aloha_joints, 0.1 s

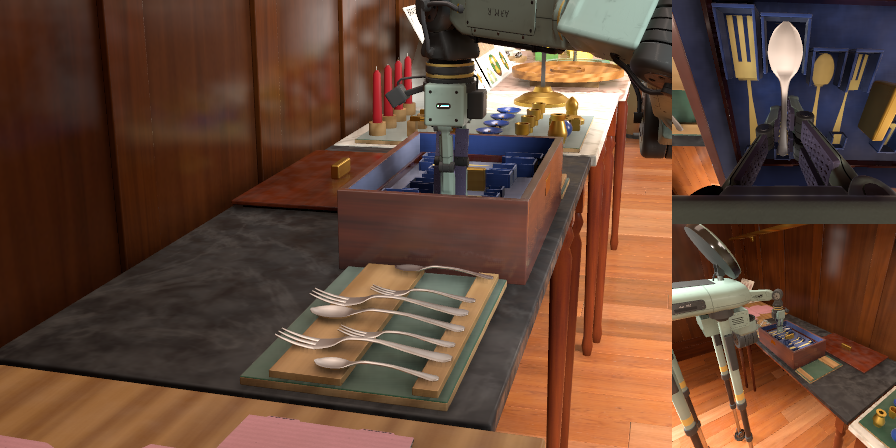R joints -94 110 69 132 61 92 -43, 522 119 875, 0 0 -100, 1 -100 0, 7. Torso joints 544. Base. Camera 265 1359 1197, 31 -91 -28, -95 -31 -2
[-1.643, 1.913, 1.202, 2.305, 1.073, 1.599, -0.745, 0.06, 0.544, 0.000, 0.000, 0.000]

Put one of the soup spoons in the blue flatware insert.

[-1.643, 1.913, 1.202, 2.305, 1.073, 1.599, -0.745, 0.16, 0.544, 0.000, 0.000, 0.000]
